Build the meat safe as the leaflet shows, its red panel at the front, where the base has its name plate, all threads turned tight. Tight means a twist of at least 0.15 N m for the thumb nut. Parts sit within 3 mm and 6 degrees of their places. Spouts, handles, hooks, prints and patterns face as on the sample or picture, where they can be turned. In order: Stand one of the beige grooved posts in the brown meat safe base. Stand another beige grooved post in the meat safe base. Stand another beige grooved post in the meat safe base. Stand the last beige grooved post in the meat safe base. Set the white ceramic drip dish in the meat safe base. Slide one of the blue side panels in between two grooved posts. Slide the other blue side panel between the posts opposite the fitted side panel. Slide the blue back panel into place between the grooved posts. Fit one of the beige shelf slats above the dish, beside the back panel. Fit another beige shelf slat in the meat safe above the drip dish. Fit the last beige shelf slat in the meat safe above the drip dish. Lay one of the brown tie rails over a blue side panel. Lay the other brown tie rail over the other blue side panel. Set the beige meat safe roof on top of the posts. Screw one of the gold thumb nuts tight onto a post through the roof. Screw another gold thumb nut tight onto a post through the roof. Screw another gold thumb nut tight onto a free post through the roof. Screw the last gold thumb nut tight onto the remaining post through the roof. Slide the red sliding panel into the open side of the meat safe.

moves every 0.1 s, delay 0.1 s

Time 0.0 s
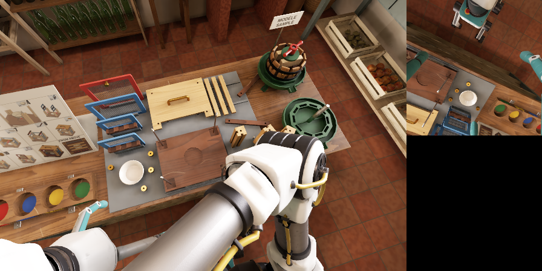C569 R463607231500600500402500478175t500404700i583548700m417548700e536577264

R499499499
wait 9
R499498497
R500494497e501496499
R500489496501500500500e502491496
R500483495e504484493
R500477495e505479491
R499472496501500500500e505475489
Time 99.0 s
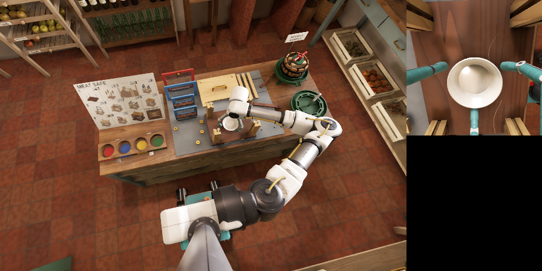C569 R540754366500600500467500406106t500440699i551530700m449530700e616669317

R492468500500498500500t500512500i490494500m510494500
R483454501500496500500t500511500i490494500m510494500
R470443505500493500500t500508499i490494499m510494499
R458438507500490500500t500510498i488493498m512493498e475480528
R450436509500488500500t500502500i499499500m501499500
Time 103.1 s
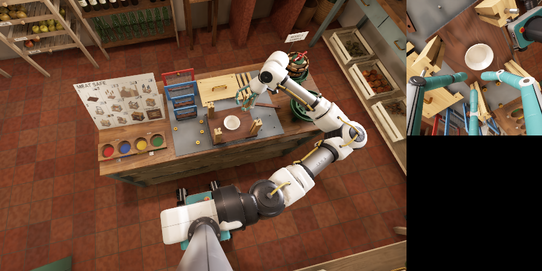C569 R553715374470595493424472441029t500479700i518510700m482510700e627656305

R571531495488527505500
R558544496490522504500
R539560497493515502500
R523570497
R512573497498505500500
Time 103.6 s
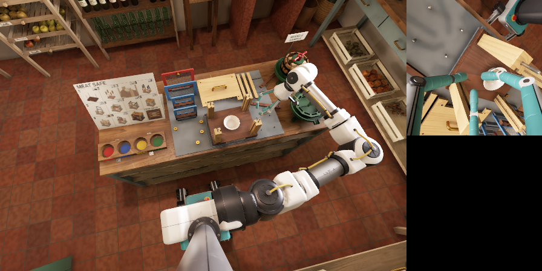C569 R579728373461592491412460475029t500479700i518510700m482510700e633656292

R506567498e496512507
R503553498e496509507
R502537498e496505508
R500521498e497504506
hold
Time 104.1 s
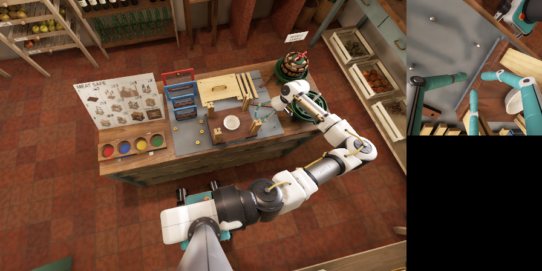C569 R582753373460591490411459480029t500479700i518510700m482510700e632660293

R499502499
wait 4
R499498499
hold
hold
R496502499
R494506498
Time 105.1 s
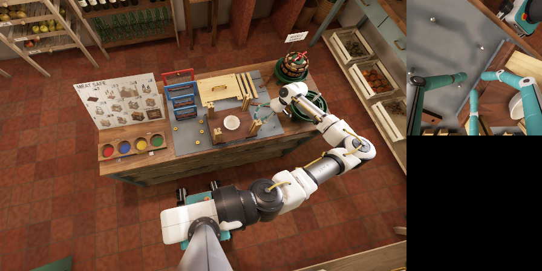C569 R582756373460591491411459480029t500479700i518510700m482510700e632660294

R491509497
R491509497
R491507497
R492504497
R493501498
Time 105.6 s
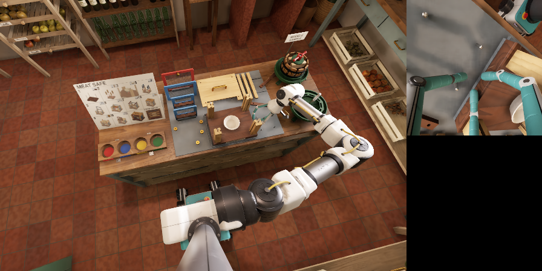C569 R580759373460591491411459480029t500479700i518510700m482510700e632661295

R494499498
R495499498
R494499497i500502500m500502500
R493499497
R492499497i500504500
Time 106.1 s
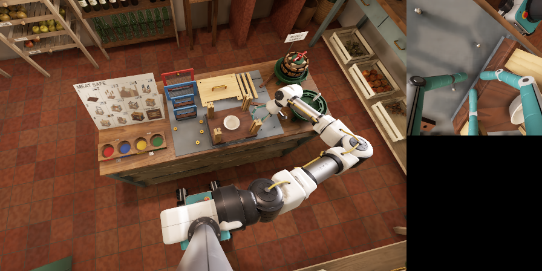C569 R578760372460591491411459480027t500479700i518508699m482508699e631662295

Ri500505501m500505501
R492499497i500507501m500506501
Ri500508502m500508501
Ri500509502m501509501
Ri500510502
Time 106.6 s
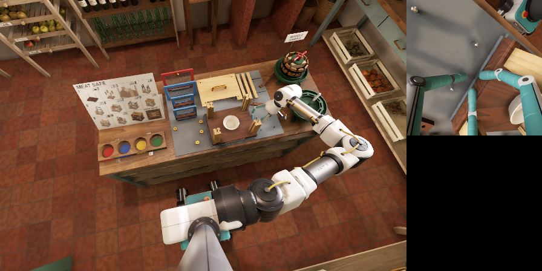C569 R576760372460591491411459480027t500479700i518506699m482507699e631662295

Rm501509501
R495499498i500509501
Ri501507500
Rm499506501
hold
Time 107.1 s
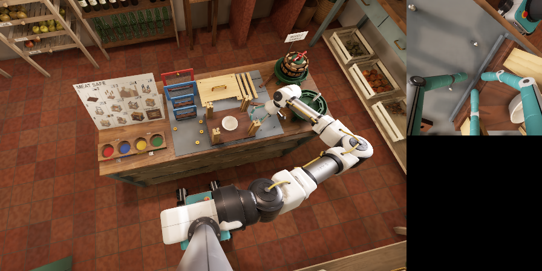C569 R576760372461591491411460480028t500479700i518511700m483511699e631662295

R496498498m498505501
R500495499
R505490500i501505501
R509477501m498504501
R510462502500501499500m498502500
R506446502499502499500i500496500m500496500
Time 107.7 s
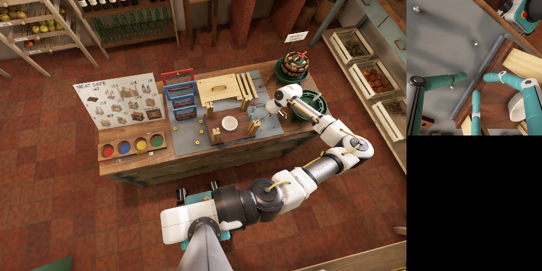C569 R577758372460591491411459480033t500479700i518516700m482516700e631661294

R498434501499503499500i500495499m501495499
R490426500498504498500i499495499
R483424499497506497500
R470430500496511496500
R456438502494516494500
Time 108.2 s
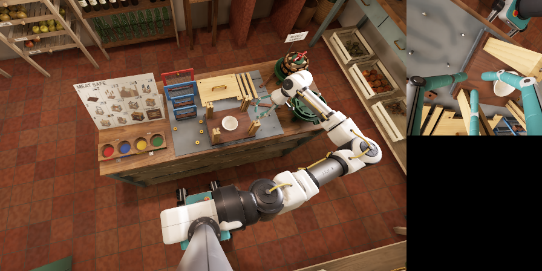C569 R577733373462592491409461484029t500479700i518511699m482511699e633656292

R441451503493521492500
R431463504492525491500e480496538
R424473504492529490500
R422480503492530490500
R420483503493531490500
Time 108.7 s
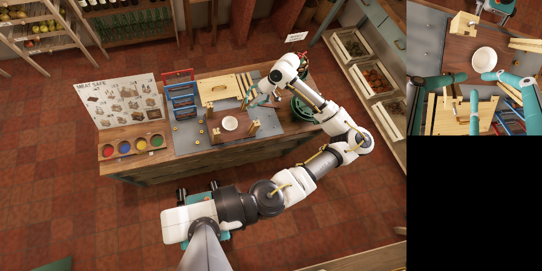C569 R556715375470595492405471514029t500479700i518510699m482511699e627655303

R419485503494532490500
R419485504495532490500
R419486503496532491500
R419487504496532491500e441490550
R419489504497533491500
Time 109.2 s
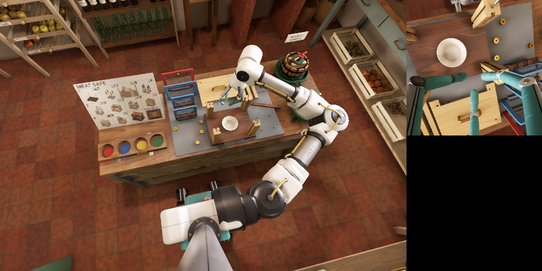C569 R526709376481598495417487554029t500479700i518510699m482511699e610654324

R420499503498532491500
R422511503499532491500
R425523503499531492500
R427530503500530492500e432506527
R433532502501527493500
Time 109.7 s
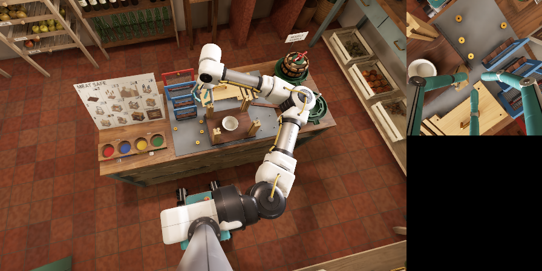C569 R496711378492600497446498584029t500479700i518510699m482511699e584652341

R441529502502524494500
R454522501502519496500
R467516500501513497500
R481509499501508499500
hold
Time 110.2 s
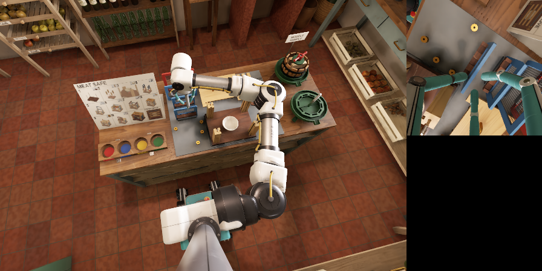C569 R476721379500600499475501597029t500479700i518510699m482511699e562654347

hold
hold
R499499499
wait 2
R499503499
R498508498
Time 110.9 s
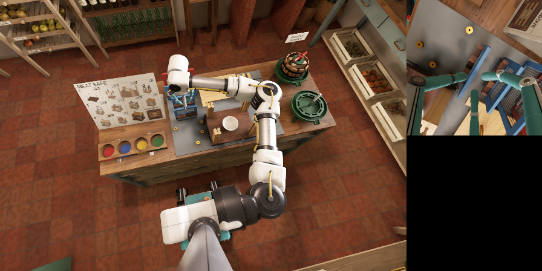C569 R473723379500600500478500598029t500479700i518510699m482511699e560655348

R498515498500499499500
R498520498
R499521498
R499519499
R500512499
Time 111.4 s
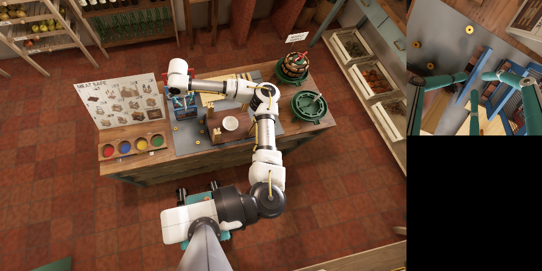C569 R473728379500600500477500597029t500479700i518510699m482511699e559658348

hold
hold
hold
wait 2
Rt500503500i498499500m502499500
Rt500505500i496498500m504497500
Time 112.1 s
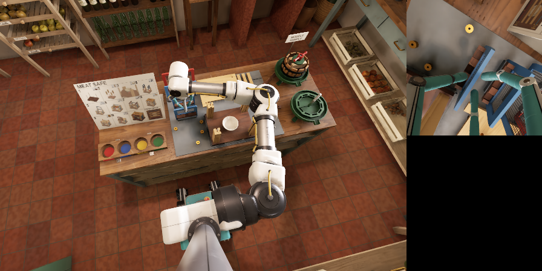C569 R473732379500600500477500597029t500479700i518510699m482511699e559660348

Rt500505500i496498500
Rt500505500i496497500m504497500
Rt500505500i496497500m504498500
Rt500505500i496498500m504498500
Rt500505500i496498500m504498500
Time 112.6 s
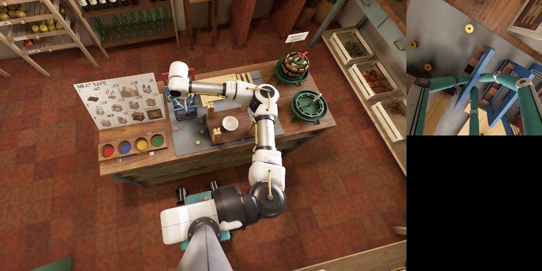C569 R473732379500600500477500597015t500487700i512507699m488507699e559660348

Rt500501500i496497500m504497500
Ri496497500m504497500
Ri495497500m505497500
Ri495496499m505497499
Ri495496499m505496499
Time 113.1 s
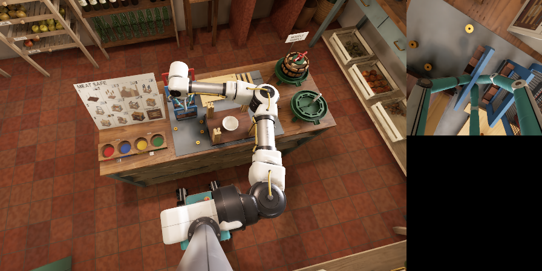C569 R473732379500600500477500597007t500488700i507505700m493505700e559660348

Rt500509497i492494496m508494496
Rt500517493i483489491m517489491
Rt500524490i475485486m525485486
R499494499
R499487498
R500472498500499500500t500521492e500486501
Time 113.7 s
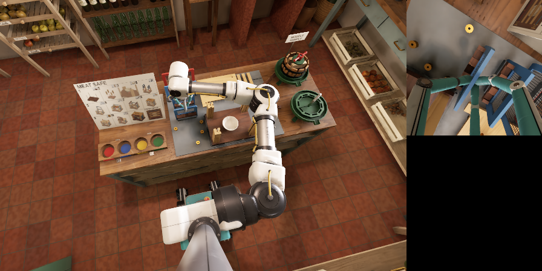C569 R473732379500600500477500597001t500490699i504504699m496504699e559660347

R502459497500497500500e502477501
R508444495500490500500
R514435491500483499500
R519428488499476499500
R523426485499473499500
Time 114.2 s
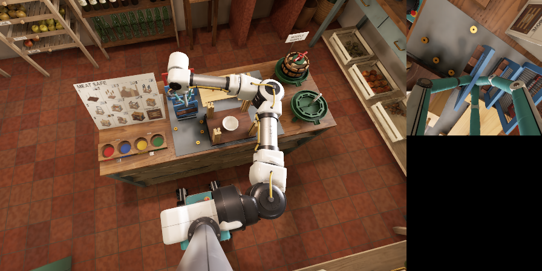C569 R475716378500600500469500595001t500490699i504504699m496504699e561651347

R525426485499470499500e522453490
R526428484500469499500e523446487
R529436482500465499500e527448484
R532447480500462499500e530456482
R535461479499459498500e533466481
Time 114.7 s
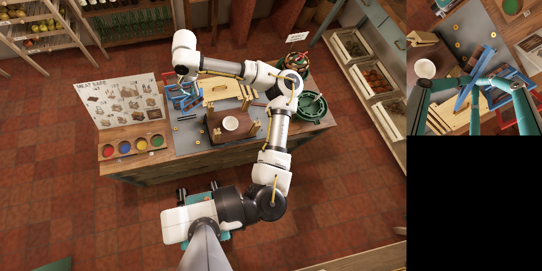C569 R485688373501600500434500575001t500490699i504504699m496504699e570633344

R537471479499457498500e534478482
R537480479499456498500e535486482
R537487479499456498500e537490481
R537493478498456498500e537497482
R536498478498457498500e535504484
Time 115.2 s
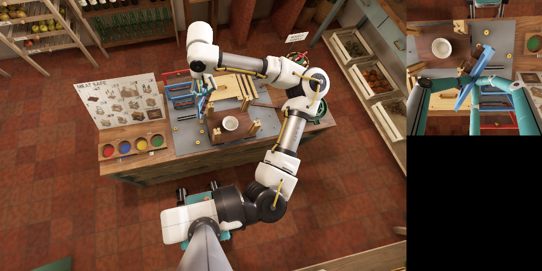C569 R500677366503600501404502527001t500490699i504504699m496504699e583623337

R530511481498463499500
R522524486499472499500
R513529491499482499500
R506525495
R502516497
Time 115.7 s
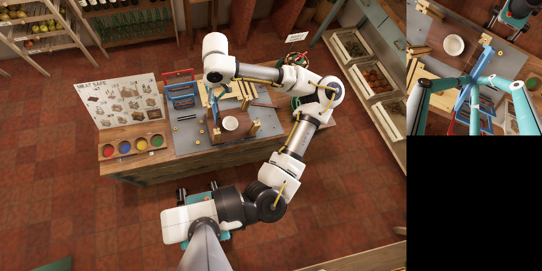C569 R511682360503600501402504481001t500490699i504504699m496504699e594628333

hold
hold
hold
hold
hold
R499501499500500501500
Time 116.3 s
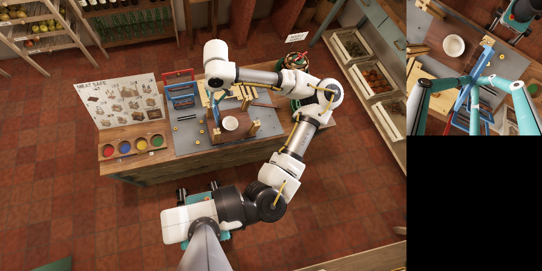C569 R512686359504600500403504477001t500490699i504504699m496504699e595630333

R499503499500500503500
R499505499
R500506499500500503500
R500507499
R499507498
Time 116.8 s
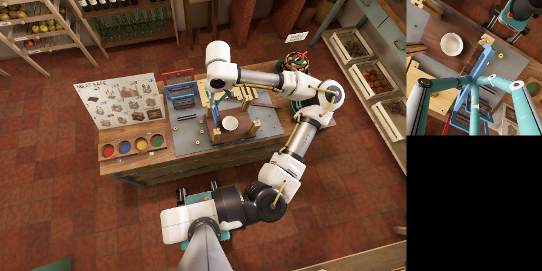C569 R512688359501600500403501477001t500490699i504504699m496504699e596632332

R499507498
R499507498
R499505499
hold
hold
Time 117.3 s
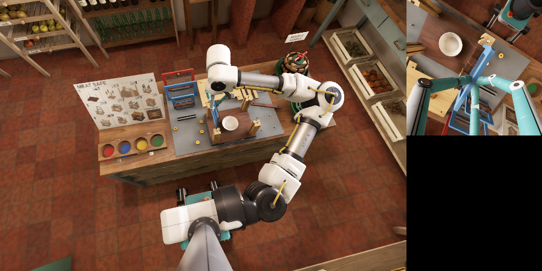C569 R512691359500600500403500477001t500490699i504504699m496504699e597633332

hold
R499500498
R499505498
R499511498
R499521499
R499528499e506513499
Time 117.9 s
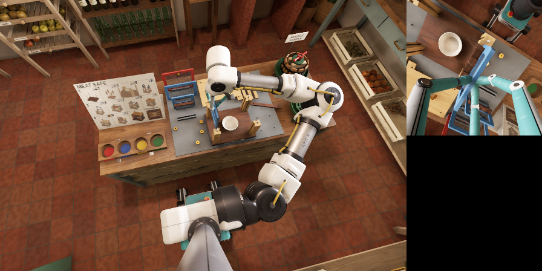C569 R512693359500600500403500477001t500490699i504504699m496504699e598634332

R499533498e506515499
R499535498e506516499
R499537498e506517499
R499536499
R499537498
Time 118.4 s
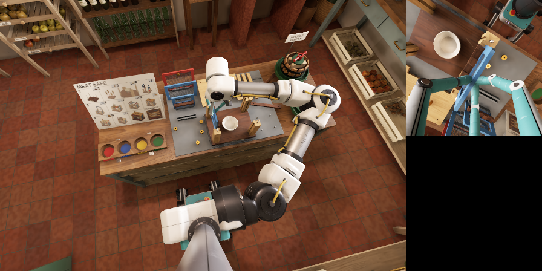C569 R512706359500600500403500477001t500490699i504504699m496504699e599640333

R499536499
R499533498
R499529499
R499523499
R499517498
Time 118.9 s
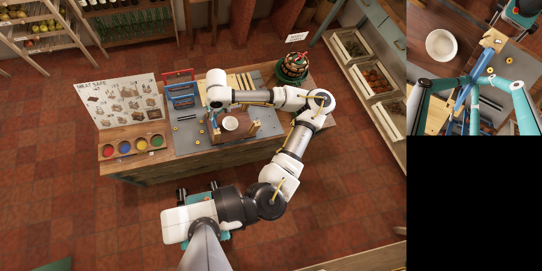C569 R512720359500600500403500477001t500490699i504504699m496504699e599646333

R499510499
hold
hold
hold
hold
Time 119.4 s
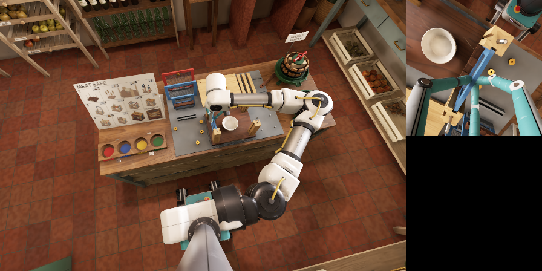C569 R512725359500600500403500477003t500489699i505504699m496504699e599649333

Rt500511496i488492494m512492494
Rt500499500i500500501m500500501
Ri501500500m499500500
Rt500499500i501501500m499501500
Rt500499500i501501499m499501499
Rt500498499i502501499m498501499
Rt500491500i509504500m491504500
Rt500490500i511505500m489505500
Rt500494501
Rt500500501
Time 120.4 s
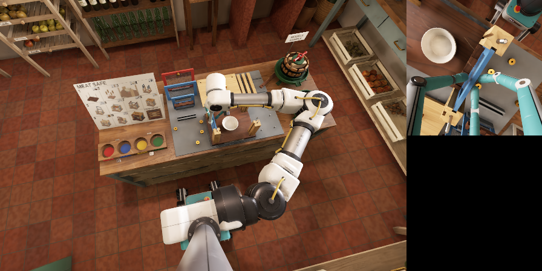C569 R512725359500600500403500477023t500479699i514509699m487509699e599649333

R499496498t500502500i502500500m498500500
R499491498
R496481501500497500500
R491471506500492500500
R481465515500481500500e482483510
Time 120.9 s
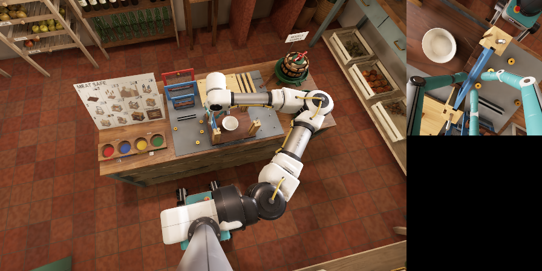C569 R511723359500600500403500477028t500480699i518510699m482510699e599648333

R468465527500468500500e469482517
R457474537500456500500
R449488543500449500500
R446503545500445500500
R446513546500444500500
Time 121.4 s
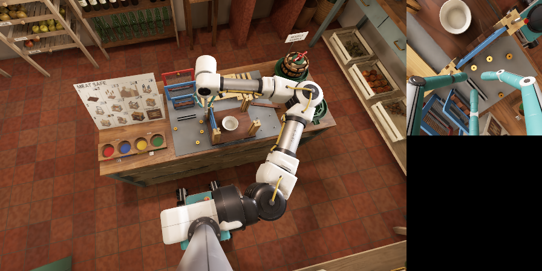C569 R499712370500600500421500438028t500480699i518510699m482510699e585643340

R446518546501444500500e439511519
R447521545501444501500
R450520542501448501500
R456519537501454501500
R465515529502463501500
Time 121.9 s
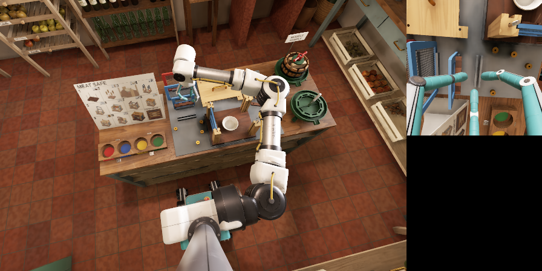C569 R479719388500600499484499401029t500480699i518510699m482510699e561647347

R475510520502473501500
R485506512502483500500
R492502506501491500500
hold
hold
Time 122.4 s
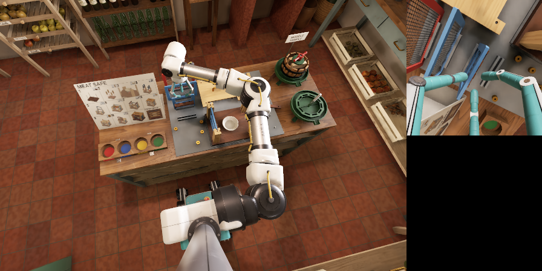C569 R469723397500600499521499402029t500480699i518510699m482510699e548651348

hold
hold
R499503499
R499508499
R499515499
R499520499
